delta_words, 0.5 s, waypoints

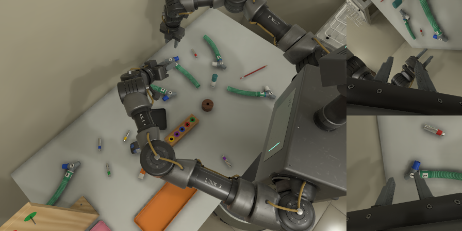R -19 957 834, -5 99 9, 85 9 -51, 42. L -32 810 595, 56 44 70, -80 50 33, 47. Base. Camera 1076, -1 91 41, 100 1 0

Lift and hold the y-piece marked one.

R left 18 down 15 near 14 tipnear 4 cw 36 tipleft 1 L right 13 down 13 away 13 tipnear 18 ccw 22 tipright 25 B500500500
